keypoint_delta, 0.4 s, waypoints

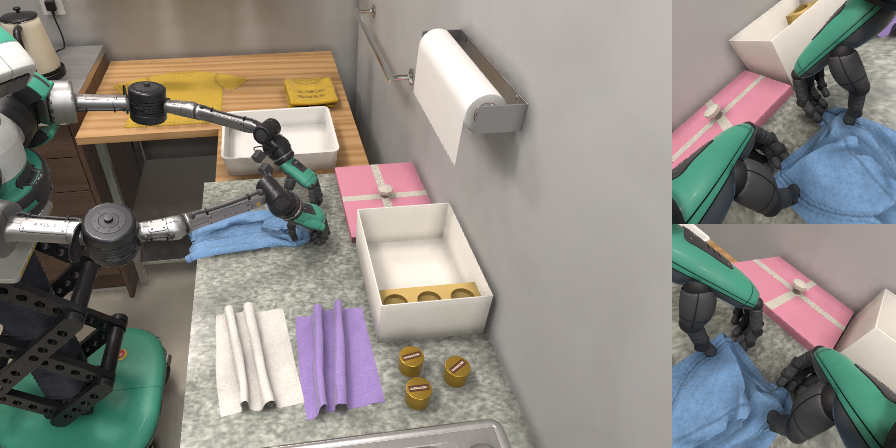R -75 871 1005, -16 97 16, 90 8 42, 31, tips 15 22 124, 21 68 125, 4 68 125, -12 69 122, -28 68 109. L -91 873 1111, -8 98 -17, -96 -3 28, 28, tips 15 -25 124, 21 -68 125, 4 -68 125, -12 -67 122, -28 -69 109. Base. Camera 890, 0 64 77, 100 0 0

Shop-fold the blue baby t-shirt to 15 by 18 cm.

R496501498511500506487499495t500506500i500492500m500492500r500492500l500492500 L496501501512501496488501503t500494500i500506500m500508500r500508500l500508500 B500500500
